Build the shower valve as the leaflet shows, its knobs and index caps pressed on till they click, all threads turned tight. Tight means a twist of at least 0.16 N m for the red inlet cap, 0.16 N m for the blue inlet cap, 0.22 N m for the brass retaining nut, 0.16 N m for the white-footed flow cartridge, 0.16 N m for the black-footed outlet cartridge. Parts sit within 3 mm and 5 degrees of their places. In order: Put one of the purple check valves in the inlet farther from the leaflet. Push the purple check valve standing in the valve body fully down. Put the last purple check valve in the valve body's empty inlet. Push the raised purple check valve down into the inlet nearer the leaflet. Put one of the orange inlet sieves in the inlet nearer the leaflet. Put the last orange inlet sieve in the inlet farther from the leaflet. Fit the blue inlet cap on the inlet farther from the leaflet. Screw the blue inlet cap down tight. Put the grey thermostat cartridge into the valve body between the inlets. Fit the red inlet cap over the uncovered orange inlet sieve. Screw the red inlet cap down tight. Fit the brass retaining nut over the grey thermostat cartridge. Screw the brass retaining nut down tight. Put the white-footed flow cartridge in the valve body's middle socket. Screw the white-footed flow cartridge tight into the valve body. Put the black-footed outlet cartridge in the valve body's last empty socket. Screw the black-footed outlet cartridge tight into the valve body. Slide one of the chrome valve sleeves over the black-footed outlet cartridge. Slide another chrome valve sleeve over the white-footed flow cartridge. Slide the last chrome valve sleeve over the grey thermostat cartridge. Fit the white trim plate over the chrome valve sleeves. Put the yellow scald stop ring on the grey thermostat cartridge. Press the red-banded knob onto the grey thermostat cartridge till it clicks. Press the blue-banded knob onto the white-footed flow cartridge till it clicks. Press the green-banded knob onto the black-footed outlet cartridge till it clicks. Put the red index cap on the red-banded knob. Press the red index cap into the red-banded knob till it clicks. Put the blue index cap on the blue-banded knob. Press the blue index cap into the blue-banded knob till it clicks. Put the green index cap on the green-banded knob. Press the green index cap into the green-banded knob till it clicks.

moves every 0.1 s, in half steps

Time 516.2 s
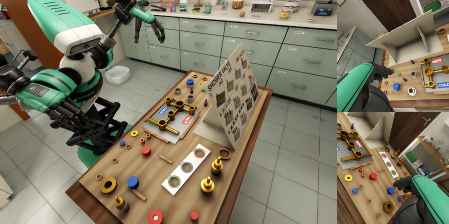C544 R414585339500600499598500482096t515488623i521606624m504606625r487607622l472604602e314572349 L474565437500600500401500517096t515512623i521394624m504394625r487393622l472396602e434552518

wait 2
Li501500500r500511501l500502501
Li502500500m501500500r500542494l502524507
Li502500500m502500500r502563467l506554496
Lr503551448l507561468
Ll504537454
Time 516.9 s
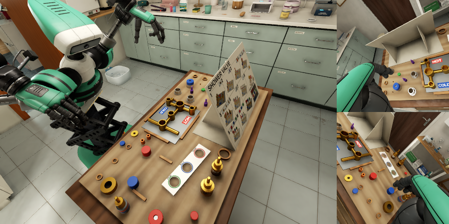C544 R414585339500600499598500482096t515488623i521606624m504606625r487607622l472604602e314572349 L474565437500600500401500517096t515512623i523394624m506394625r489457591l477450598e434552518

Ll502511463
Ll500500484
Lr500499495l501500495
Ll500500498
Ri501500500r500489501l500498501
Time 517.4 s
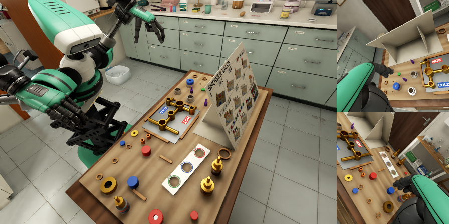C544 R414585339500600499598500482096t515488623i521606624m504606625r487607622l472604602e314572349 L474565437500600500401500517096t515512623i523394624m506394625r490460567l479461560e434552518

Ri502500500m501500500r500458494l502476507
Ri502500500m502500500r502437467l506446496
Rm502500500r503449447l507439468
Rr502477457l505461455
Rl501489465
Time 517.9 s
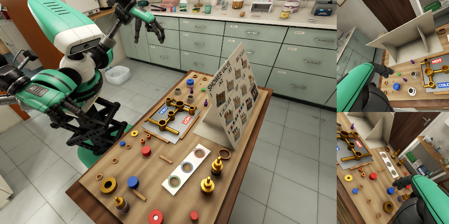C544 R414585339500600499598500482096t515488623i523606624m506606625r490539574l479538577e314572349 L474565437500600500401500517096t515512623i523394624m506394625r490460566l479461560e434552518

Rr500500496l500500486
Rr500500498l501500497
R498492501r500500498l501500498e503504492 L498492501e507504496
R496478500499500498500r500500498e504504478 L494476501499500498500e518506491
R494462501r500500498l500500498e502490470 L494458501e519498485
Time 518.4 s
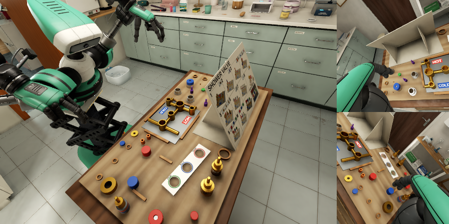C544 R414583339500600499598500482096t515488623i523606624m506606625r490539569l479538562e314572347 L474563437500600500401500517096t515512623i523394624m506394625r490460566l479461560e436553517

R494450501r500500498e504474469 L494446501e513486482
R496442500500500500500l500500499e509466470 L496442502e508482477
R500448500l500501499e508464477 L498450501e505482479
R503458501r500501499e505464484 L502460499e501480486
R503464501e501464486 L504466498e499480489
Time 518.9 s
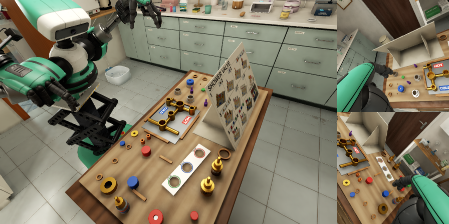C544 R413570339501600499598499482096t515488623i523606624m506606625r490540567l479539560e316564340 L473549437501600500401501517096t515512623i523394624m506394625r490460566l479461560e438548512

R502462499e501462486 L503464501e499480489
R502460499e502460487 L503462501e500480487
R503464501e503462489 L504466500e499486482
R504476500e501466490 L506480499e504496482
R504492500501500502500e501480493 L506494499501500502500e507510483
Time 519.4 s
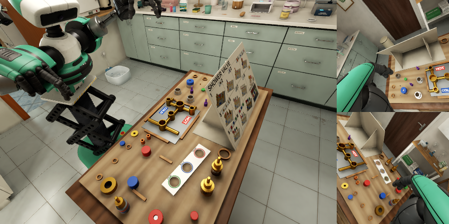C544 R414560339501600499598499482096t515488623i523606624m506606625r490540566l479539560e317554337 L474540437501600500401501517096t515512623i523394624m506394625r490460566l479461560e438544508

R503500501 L502502499e506512486
Le503510494
L500496500
hold
hold
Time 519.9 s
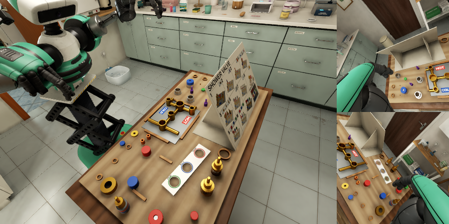C544 R414561339500600499598500482096t515488623i523606624m506606625r490540566l479539560e317553337 L474541437500600500401500517096t515512623i523394624m506394625r490460566l479461560e439546506

B504499497
B511497491
B520495484
B528494478
B533492473
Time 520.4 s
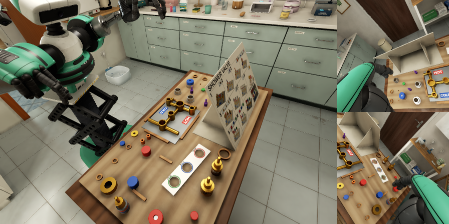C544 R415560335500600499598500479096t515488623i523606624m506606625r490540566l479539560e319553335 L478540431500600500402500520096t515512623i523394624m506394625r490460566l479461560e448546499

B536491471
B536491471
B535492472
B531492474
R498498501 B526494479
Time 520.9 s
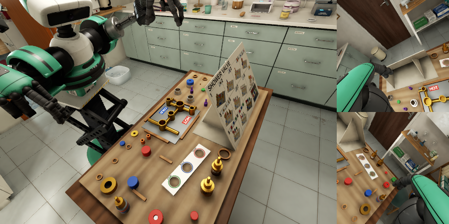C544 R421561318500600500595500468096t515488623i523606624m506606625r490540566l479539560e324553330 L494541406500600500405500532096t515512623i523394624m506394625r490460566l479461560e469546480

B518496485
B509498492
hold
hold
hold
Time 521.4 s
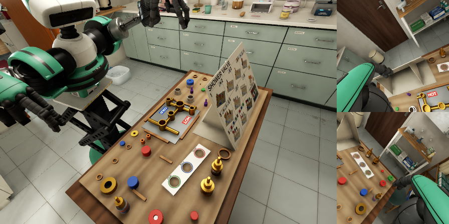C544 R421560314500600499594500465096t515488623i523606624m506606625r490540566l479539560e325553329 L497540401500600500406500534096t515512623i523394624m506394625r490460566l479461560e474546475

hold
hold
hold
hold
hold
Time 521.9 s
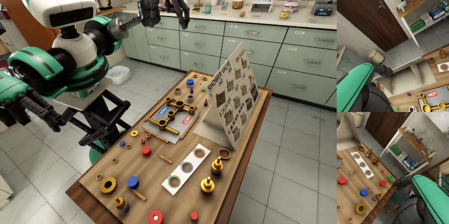C544 R421561314500600499594500465096t515488623i523606624m506606625r490540566l479539560e325553329 L497541400500600500406500534096t515512623i523394624m506394625r490460566l479461560e474546475

hold
hold
E508506
E527520
E544533
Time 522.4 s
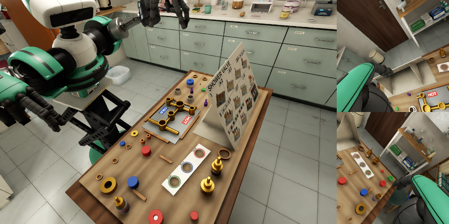C544 R421561314500600499594500465096t515488623i523606624m506606625r490540566l479539560e325553329 L497541400500600500406500534096t515512623i523394624m506394625r490460566l479461560e474546475

E546534
hold
hold
hold
hold
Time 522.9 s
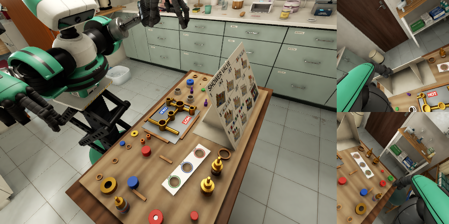C544 R421561314500600499594500465096t515488623i523606624m506606625r490540566l479539560e325553329 L497541400500600500406500534096t515512623i523394624m506394625r490460566l479461560e474546475

hold
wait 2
Re495492507
Re485468524
Re478448541
Re478438550
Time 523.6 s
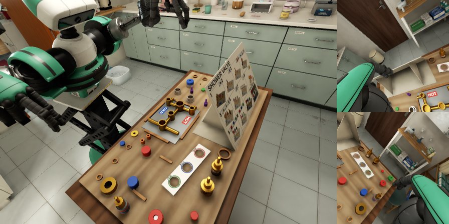C544 R421561314500600499594500465096t515488623i523606624m506606625r490540566l479539560e322547333 L497540400500600500406500534096t515512623i523394624m506394625r490460566l479461560e474546475

Re484438551
R500500500e489438553
Re495440555
Re500456543
hold
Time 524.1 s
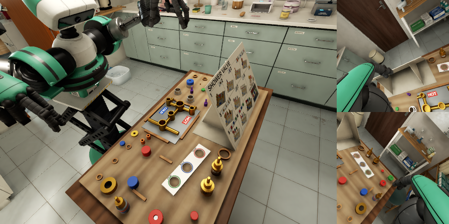C544 R421561314499600499594500466096t515488623i523606624m506606625r490540566l479539560e320532347 L497541401500600500406500534096t515512623i523394624m506394625r490460566l479461560e474546475

hold
hold
L506522511500504500500t500496501i501507501m500504500e508508528
L515548524500508500500t500491501i501513501m500509500e513510559
L525574539500512500500t500489501i500514501m500512500e516520587
